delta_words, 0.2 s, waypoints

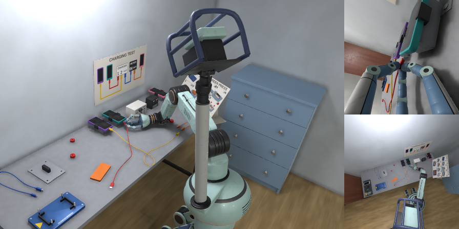R -174 1029 1550, -93 7 -35, 11 99 -10, 2, tips 0 -12 146, 6 5 144, -5 5 145. Base. Camera 1072, 6 51 86, 99 -11 0

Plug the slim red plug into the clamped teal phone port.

R left 2 away 2 cw 1 open 3t500517491i483489487m518488486 B500500500
